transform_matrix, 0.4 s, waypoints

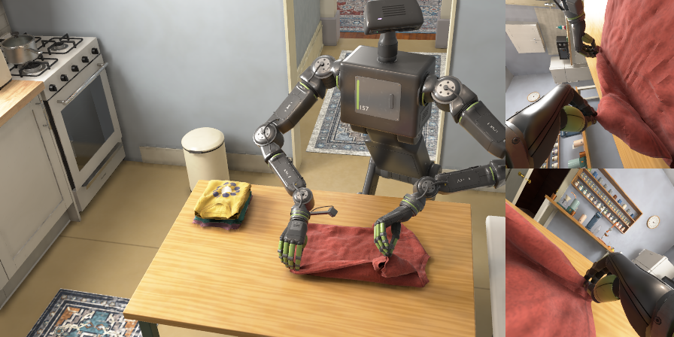R 635 -38 35, 51 13 -85, 81 24 53, 0, tips 18 48 121, 22 59 126, 4 54 124, -12 51 122, -27 54 109. L 547 222 126, 73 27 -63, -40 91 -6, 0, tips 13 -40 125, 21 -49 125, 5 -49 126, -13 -47 122, -27 -49 109. Base. Camera 1804 674 1352, -67 -48 -56, -53 84 -9
right matrix: -0.271 0.814 0.513 0.635 0.963 0.235 0.134 -0.038 -0.011 0.530 -0.848 0.035; gripper: 0.000; thumb: 0.018 0.048 0.121; index: 0.022 0.059 0.126; middle: 0.004 0.054 0.124; ring: -0.012 0.051 0.122; little: -0.027 0.054 0.109
left matrix: -0.559 -0.400 0.726 0.547 -0.297 0.915 0.274 0.222 -0.774 -0.063 -0.630 0.126; gripper: 0.000; thumb: 0.013 -0.040 0.125; index: 0.021 -0.049 0.125; middle: 0.005 -0.049 0.126; ring: -0.013 -0.047 0.122; little: -0.027 -0.049 0.109
base: 0.000 0.000 0.000

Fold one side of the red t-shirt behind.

right matrix: -0.270 0.801 0.535 0.631 0.963 0.227 0.146 -0.039 -0.004 0.554 -0.832 0.035; thumb: 0.019 0.064 0.112; index: 0.020 0.044 0.119; middle: 0.005 0.049 0.122
left matrix: -0.559 -0.400 0.727 0.514 -0.298 0.914 0.274 0.213 -0.774 -0.063 -0.630 0.117; gripper: 0.001; thumb: 0.019 -0.072 0.110; index: 0.019 -0.034 0.118; middle: 0.005 -0.039 0.121; ring: -0.013 -0.048 0.122
